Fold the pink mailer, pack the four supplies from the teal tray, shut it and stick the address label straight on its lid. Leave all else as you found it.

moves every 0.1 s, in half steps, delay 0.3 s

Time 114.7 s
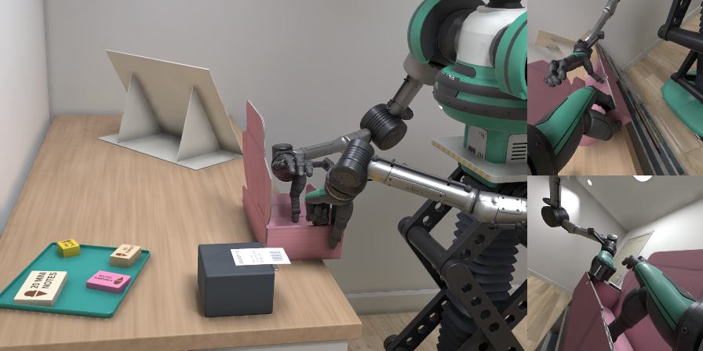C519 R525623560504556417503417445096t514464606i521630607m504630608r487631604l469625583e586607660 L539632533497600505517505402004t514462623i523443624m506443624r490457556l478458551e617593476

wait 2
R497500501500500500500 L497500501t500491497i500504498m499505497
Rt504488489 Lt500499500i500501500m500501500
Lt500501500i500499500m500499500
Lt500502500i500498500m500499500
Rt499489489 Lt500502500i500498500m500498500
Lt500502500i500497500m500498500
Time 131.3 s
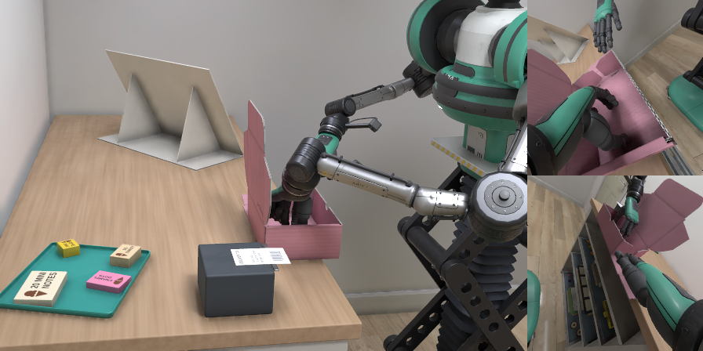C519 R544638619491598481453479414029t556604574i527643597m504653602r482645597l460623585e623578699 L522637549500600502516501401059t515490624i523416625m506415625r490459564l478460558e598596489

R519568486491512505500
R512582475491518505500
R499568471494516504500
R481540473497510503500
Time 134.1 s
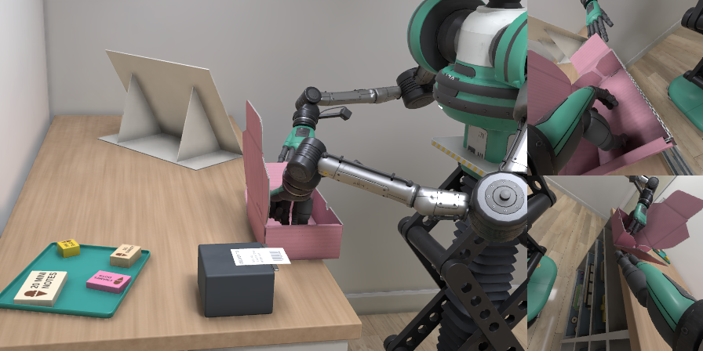C519 R533634637497599487477487404030t556604574i527643597m504655601r482645597l460623585e615585696 L522637549500600501516501401059t514490624i523416625m506415625r490460564l478460558e598596489

Rm500502497
hold
Rm500503496
R496502498
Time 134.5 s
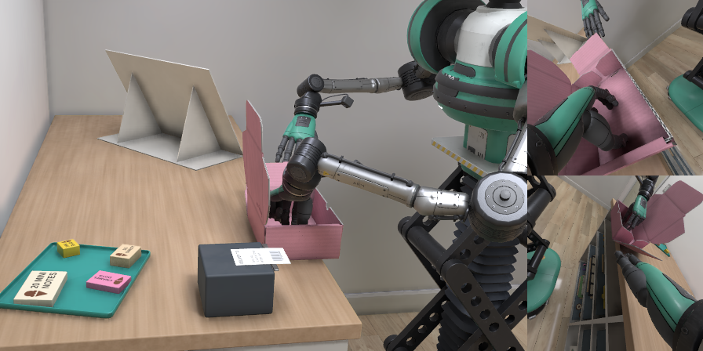C519 R534631641498600493474493404028t556604574i527643597m504652605r482645597l460623585e615582698 L522637549500600501516501401059t514490624i523416625m506415625r490460564l478460558e598597489

hold
hold
R496500498
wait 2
Rt501499501i500499501
Rt516486509i499493508m501499500r501495505l500500501
Rt522458527i498480519m501486511r502463522l501489510
Rt507429542i497471522m502473516r505415512l509446518
Rt466410543i498472518m502462515r507404470l517420492
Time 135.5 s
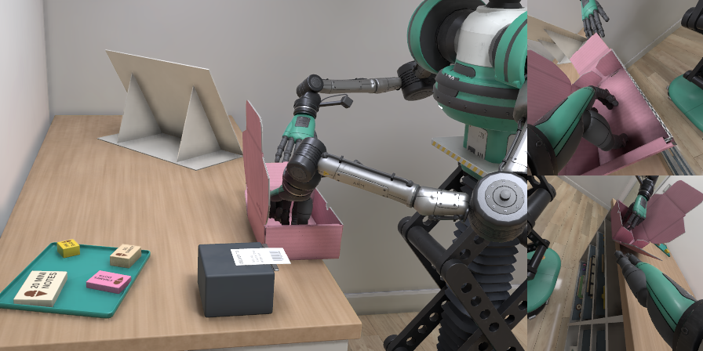C519 R533631641498600493475493404028t557604574i527643598m504651606r482645597l460623585e615582698 L522637549500600501516501401059t514490624i523416625m506415625r490460564l478460558e598596489

Rt445421526i499480511m501473509r506434448l516432464
Rt453451509m500483503r503478456l515469461
Rt475475498m500493501l506496477
Rt489490498r500500495l500500494
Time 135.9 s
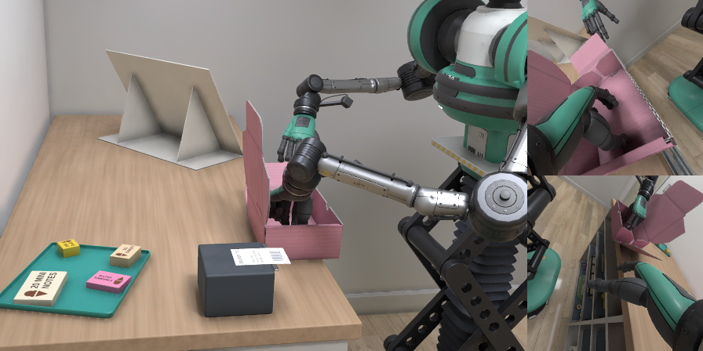C519 R533631641498600493475493404076t557524622i524613621m506617624r489548596l467552595e615582698 L522637549500600501516501401059t514490624i523416625m506415625r490460564l478460558e598596489

R490500492496496500500t493498499i500498501m500497500l500500497
R473500476483486499500l501500498
R458500461472476499500t497504501i500496501m500496500
R449500455465472501500t499506502i499496501m500498500
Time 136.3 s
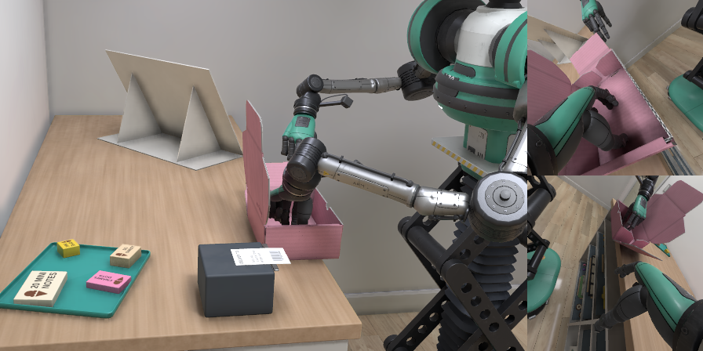C519 R533631641498600493475493404096t519488623i524606624m506606625r490540566l478539562e615582698 L522637549500600501516501401059t514490624i523416625m506415625r490460564l478460558e598596489

R448500453463472500500t500503501i499500500
R448500453465472501500t500503501i500501499m500499500
R449500451465470501500t500512502i500499500m500493500r500500499l500500498
R449502451464470503500t500502499i501500499m500496500r500500501l500500499
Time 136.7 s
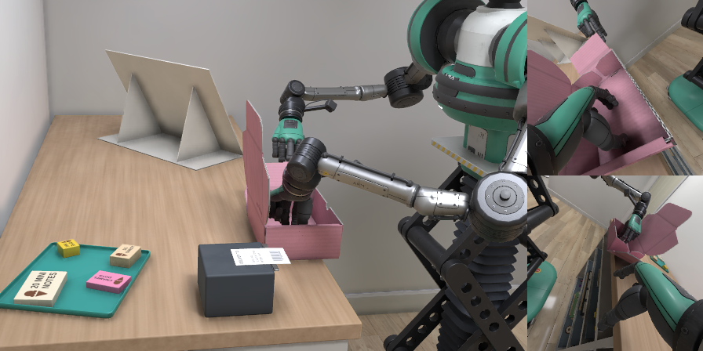C519 R526631633500596474490474404093t515493624i523598627m506603625r490540566l479539560e605587695 L522637549500600501516501401059t514490624i523416625m506415625r490460564l478460558e598596489

R457496452467476502500t500501499i501502499m500496500r500500501
R476482453472488499500i501504498r500500501l500500501
R495472455477496497500i500504498
R504472452477500497500i500504498
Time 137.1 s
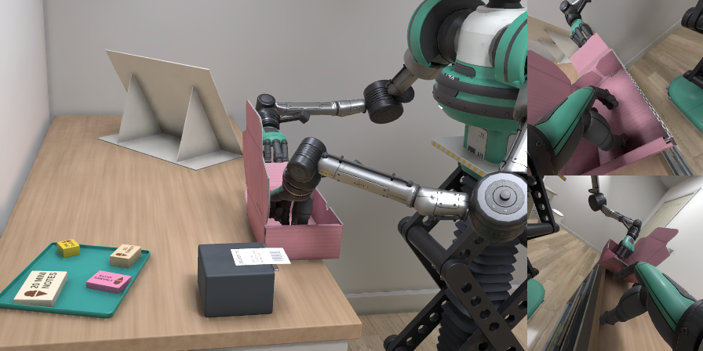C519 R516630622507587451510451414082t515500626i523595627m506598625r490540566l479539559e589595683 L522637549500600501516501401059t514490624i523416625m506415625r490460564l478460558e598597489

R507476451478502495500i500504498
R506478448478502495500t500509501m500495500r500500499l501500499
R507480447476500495500t500521501i500498500m500490500r500500497l501500497
R506486444476500496500t500498500i500507498m500502500r501500500l501500500
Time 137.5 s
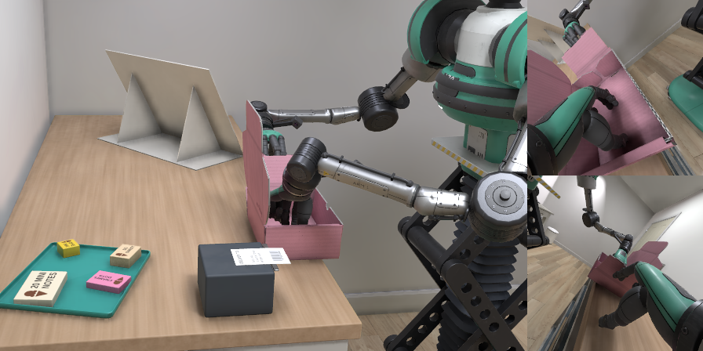C519 R515625612510577437513436424084t515497624i523595627m506597625r490540566l478539560e584599675 L522637549500600501516501401059t514490624i523416625m506415625r490460564l478460558e598596489

R506492444477500497500i501507497r500500501l500500501
R506498442478500495500i501509497m500508500
R506502442478500495500i501508497m500502500
R509506441482500497500i501508496
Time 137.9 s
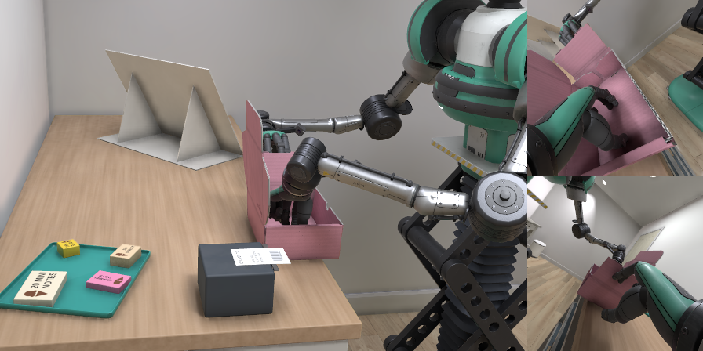C519 R517621601512566426511425435072t515506626i523593628m506593626r490540565l479539558e586603670 L522637549500600501516501401059t514490624i523416625m506415625r490459564l478460558e598596489

R508510443487500499500t500500499i500505498m500499500
R507514447i500500499
R504514454504500500500t500503500i500494500m500499500
R501510466513500501500
